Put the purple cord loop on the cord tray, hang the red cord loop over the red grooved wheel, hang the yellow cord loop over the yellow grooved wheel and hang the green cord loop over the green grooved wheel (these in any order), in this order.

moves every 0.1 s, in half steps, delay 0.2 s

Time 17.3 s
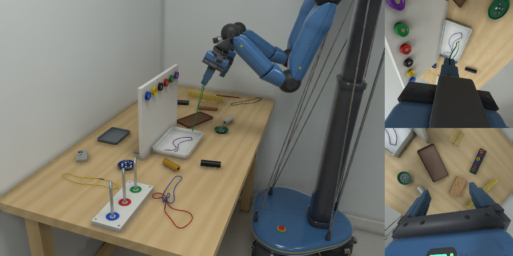C525 R537631703459591494451484586094e633612716 L516617619459591503588541476002e608611614

L433480542511510513500
L447488533509506509500
L461494527505504507500
L476498517
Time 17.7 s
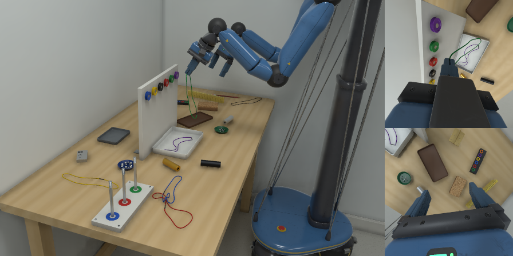C525 R537631703459591494451484586094e633612716 L500611629452586515582550473002e595606615

L486498509502502501500
L496500503502502501500
L500500500
hold
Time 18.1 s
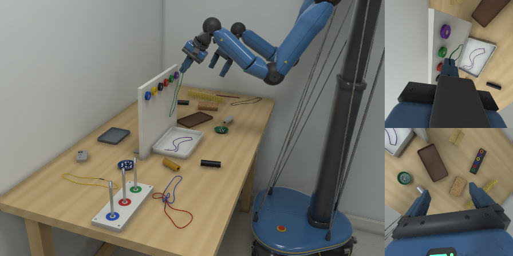C525 R537631703459591494451484586094e633612716 L495611632451585518580552472002e591605616

hold
hold
hold
hold
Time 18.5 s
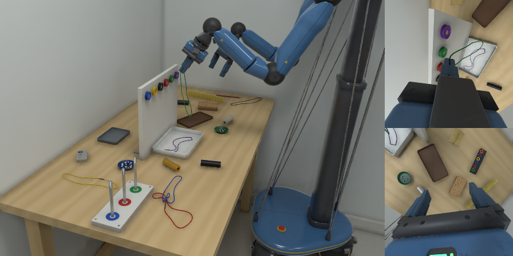C525 R537631703459591494451484586094e633612716 L495611632450585518580553472002e591605616

hold
hold
hold
hold
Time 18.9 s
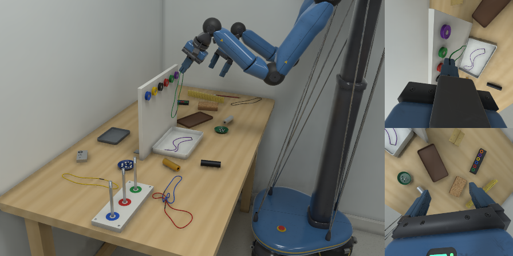C525 R537631703459591494451484586094e633612716 L495611632450585518580553472002e591605616

hold
hold
hold
hold
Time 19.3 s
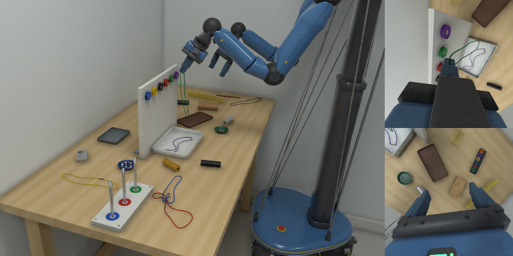C525 R537631703459591494451484586094e633612716 L495611632450585518580553472002e591605616

hold
hold
hold
hold
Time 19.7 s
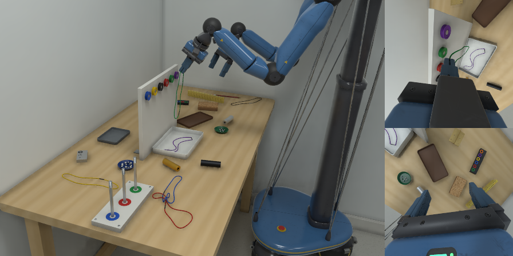C525 R537631703459591494451484586094e633612716 L495611632450585518580553472002e591605616

hold
hold
hold
hold
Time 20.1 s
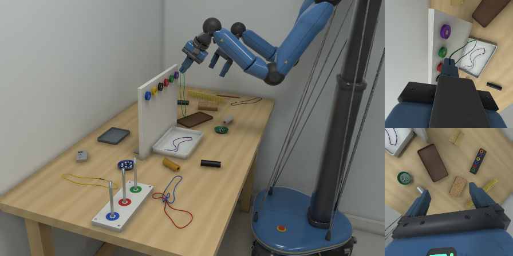C525 R537631703459591494451484586094e633612716 L495611632450585518580553472002e591605616

hold
hold
hold
hold
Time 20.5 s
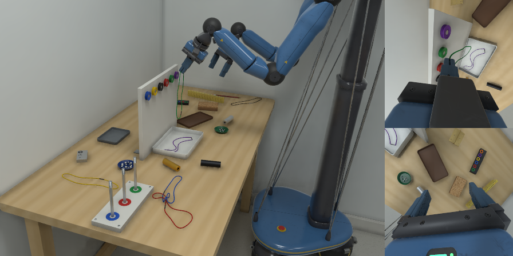C525 R537631703459591494451484586094e633612716 L495611632450585518580553472002e591605616

hold
hold
hold
hold
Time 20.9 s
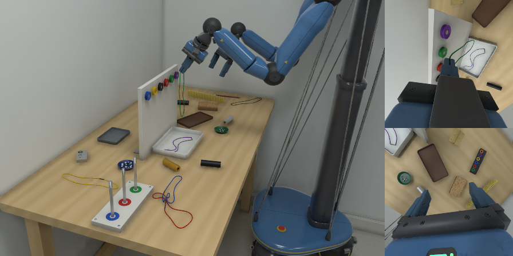C525 R537631703459591494451484586094e633612716 L495611632450585518580553472002e591605616

hold
hold
hold
hold
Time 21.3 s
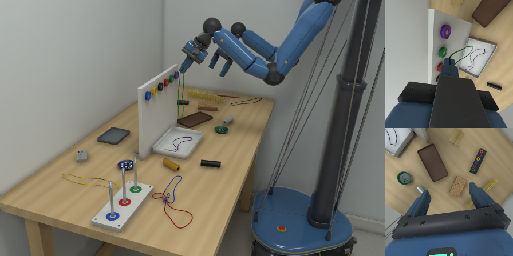C525 R537631703459591494451484586094e633612716 L495611632450585518580553472002e591605616

hold
hold
hold
hold
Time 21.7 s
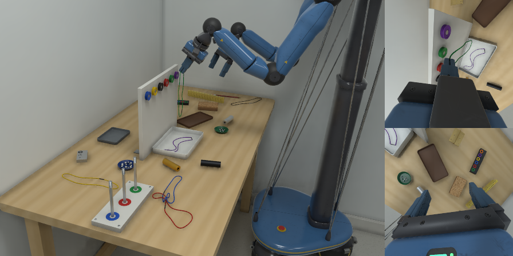C525 R537631703459591494451484586094e633612716 L495611632450585518580553472002e591605616

hold
hold
hold
hold
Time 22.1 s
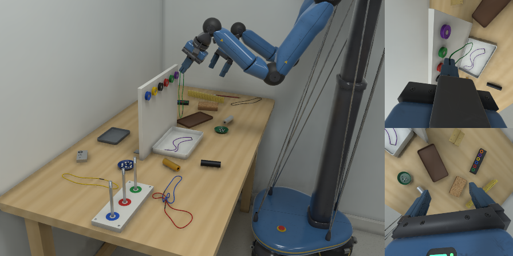C525 R537631703459591494451484586094e633612716 L495611632450585518580553472002e591605616

L487500504
L472500510
L467500512
L468502510
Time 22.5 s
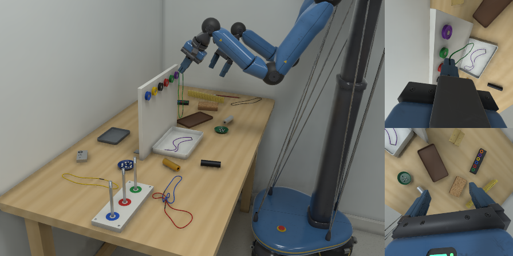C525 R537631703459591494451484586094e633612716 L493611633450585518580553472002e590604616

L470500510
L476500508
L481498506
L487498504
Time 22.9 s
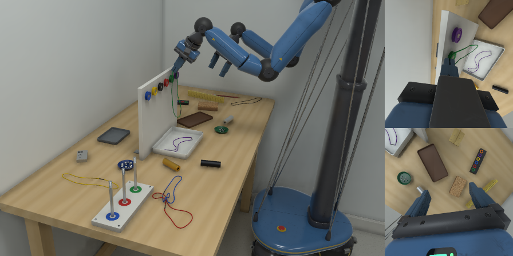C525 R537631703459591494451484586094e633612716 L486611635450585518580553472002e585601618

hold
hold
hold
hold
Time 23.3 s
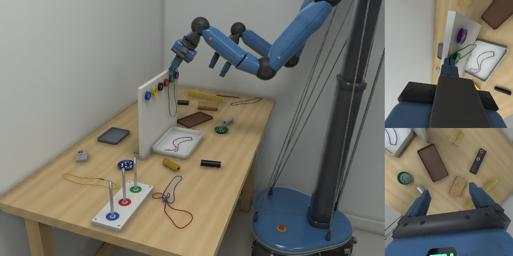C525 R537631703459591494451484586094e633612716 L483611636450585518580553472002e582600618

hold
hold
L500500500500498500510
L500500500500498500506
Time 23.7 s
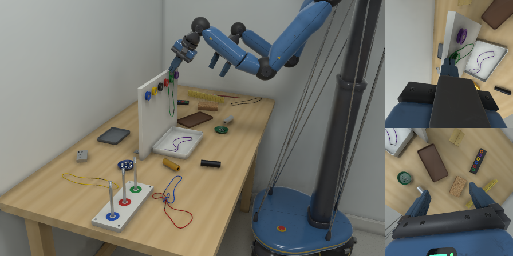C525 R537631703459591494451484586094e633612716 L484611636450585518580553472002e582600618

hold
hold
hold
hold
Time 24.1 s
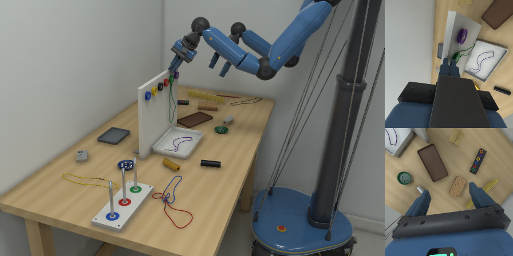C525 R537631703459591494451484586094e633612716 L483611636450585517580553473006e582600618

L503498499
L508494497
L520490492500500500514
L533486488
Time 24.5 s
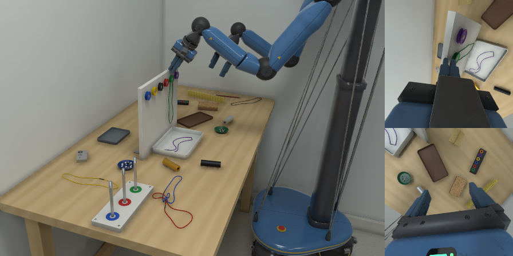C525 R537631703459591494451484586094e633612716 L484611636450585517580553473006e583600618

L540484487
L541488485
L535492489
L524496492
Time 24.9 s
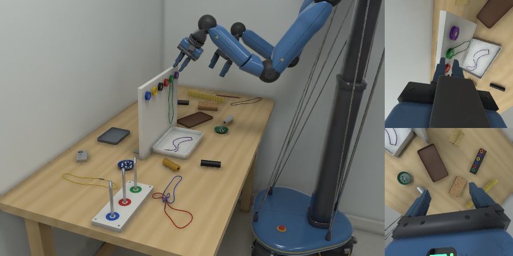C525 R537631703459591494451484586094e633612716 L491608633450585517580553473020e586602617

L513498496
hold
hold
hold
